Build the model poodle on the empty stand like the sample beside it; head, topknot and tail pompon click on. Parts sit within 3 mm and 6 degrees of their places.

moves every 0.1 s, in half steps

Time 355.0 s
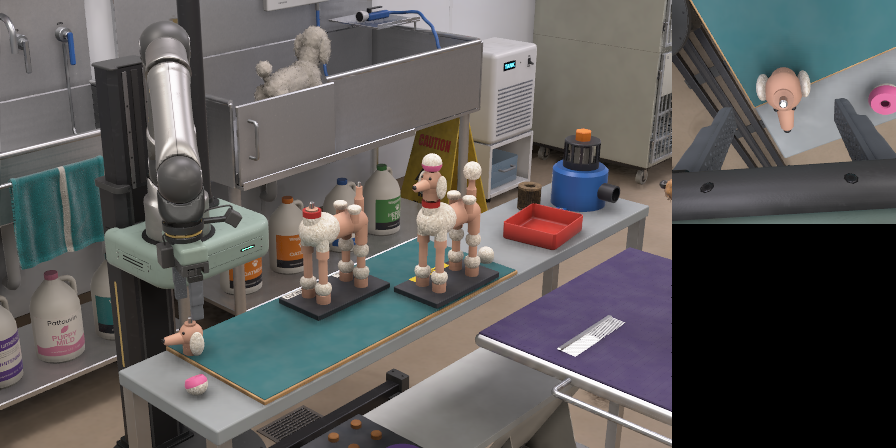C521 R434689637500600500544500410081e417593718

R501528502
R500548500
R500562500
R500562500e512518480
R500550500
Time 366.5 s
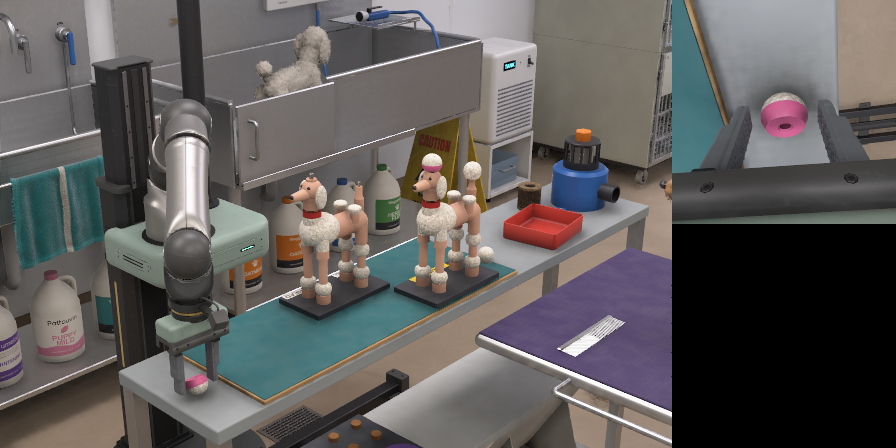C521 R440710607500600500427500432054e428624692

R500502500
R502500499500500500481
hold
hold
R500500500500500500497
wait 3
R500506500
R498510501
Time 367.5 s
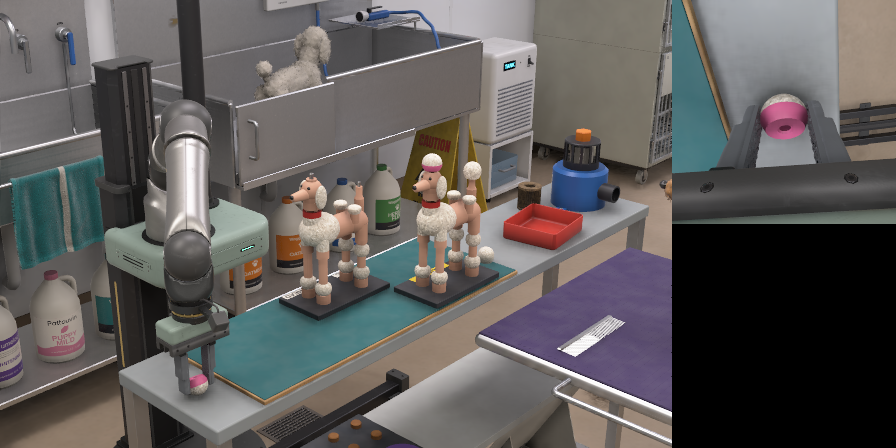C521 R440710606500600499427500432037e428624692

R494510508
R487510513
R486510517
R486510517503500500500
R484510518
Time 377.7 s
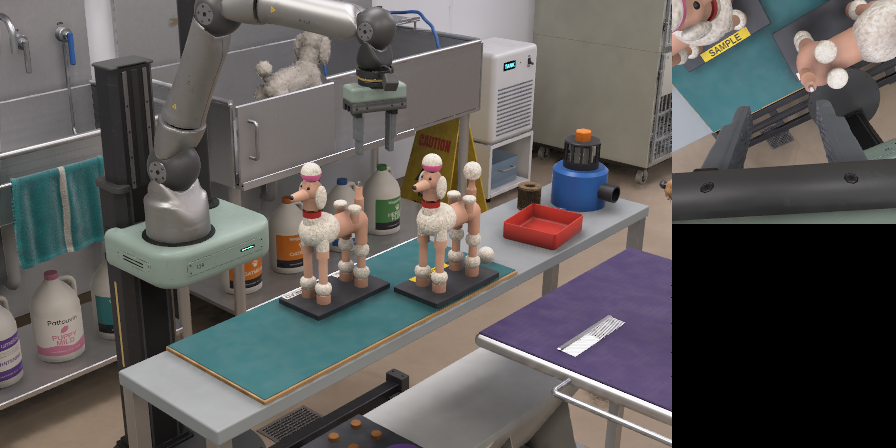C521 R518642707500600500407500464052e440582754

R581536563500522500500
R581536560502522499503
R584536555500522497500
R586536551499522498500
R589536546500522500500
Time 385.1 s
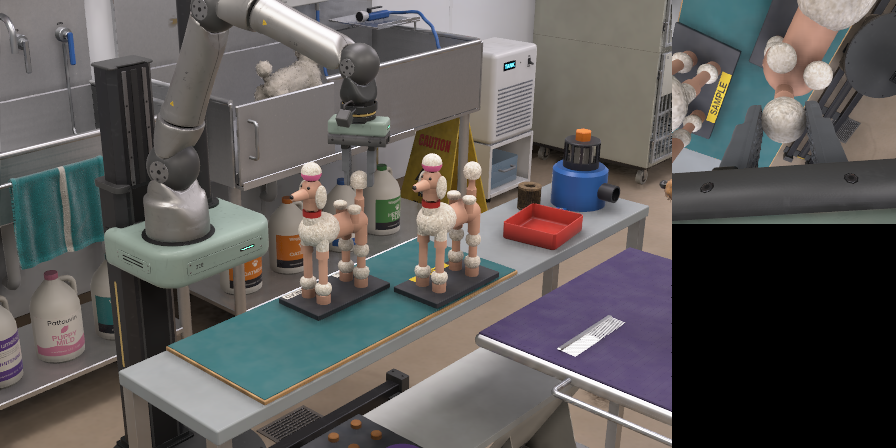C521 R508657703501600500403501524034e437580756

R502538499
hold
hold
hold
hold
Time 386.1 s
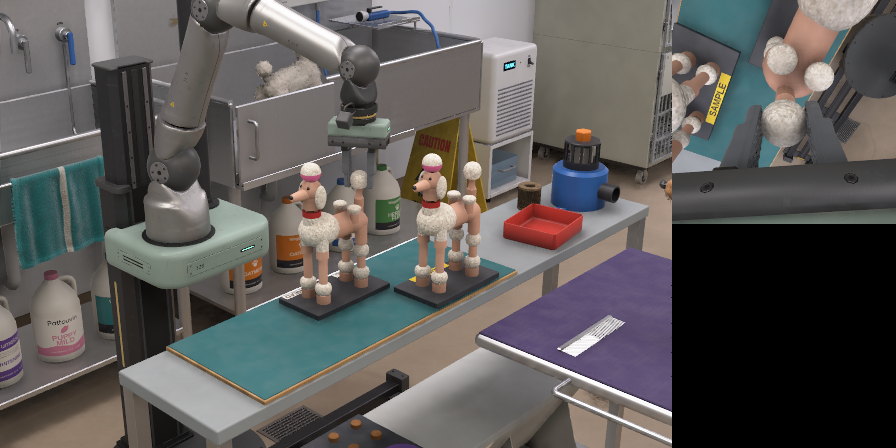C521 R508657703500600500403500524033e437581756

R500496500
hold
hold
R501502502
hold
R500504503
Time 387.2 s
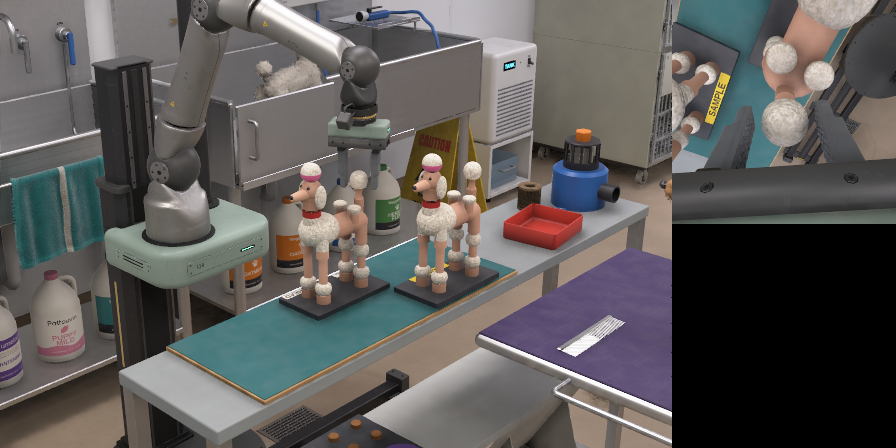C521 R508658704500600500403500524049e437580757

hold
R500488500
R500472500
R497458503
R491448508500500500507
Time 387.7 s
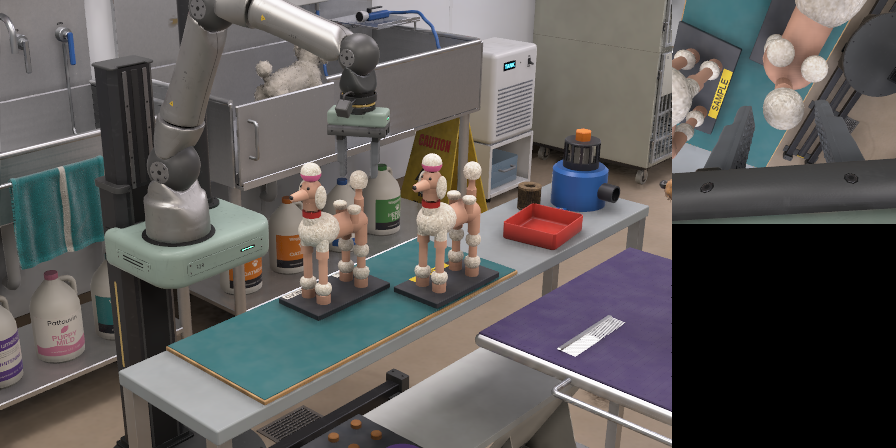C521 R508651704500600500403500524049e436580757

R474438519
R459432529500500500519
R450436534
R450444534500500500505
R462458526
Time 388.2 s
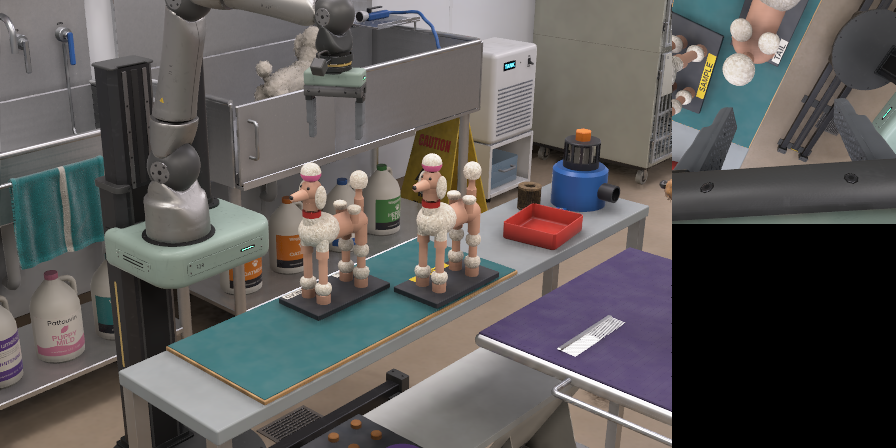C521 R496634712501600499403501524080e423576764

R474474516
R489490506
R497496503
hold
hold
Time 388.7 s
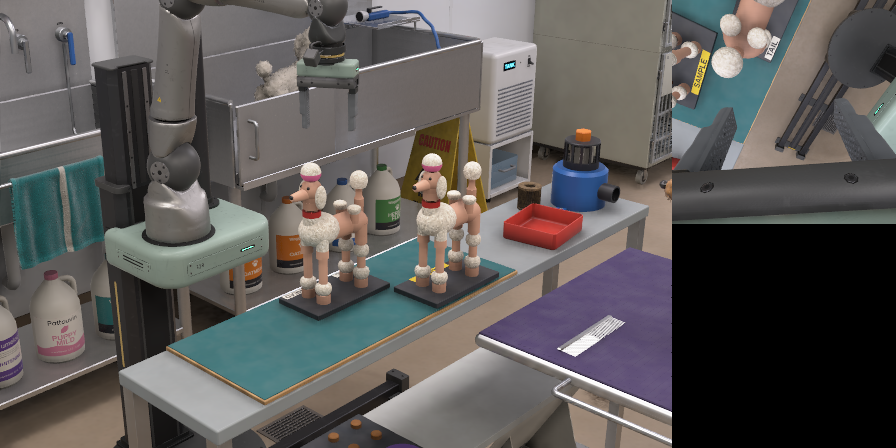C521 R494632714500600500403500524080e419575766

hold
hold
hold
hold
hold
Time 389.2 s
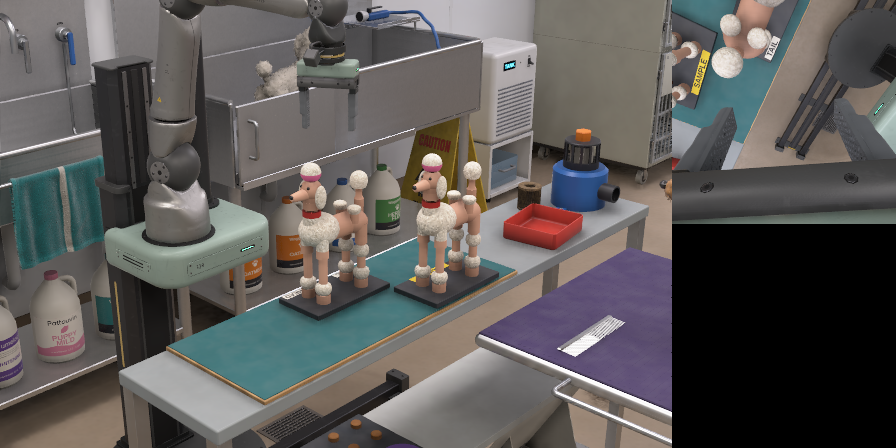C521 R494632714500600500403500524080e420575766

done
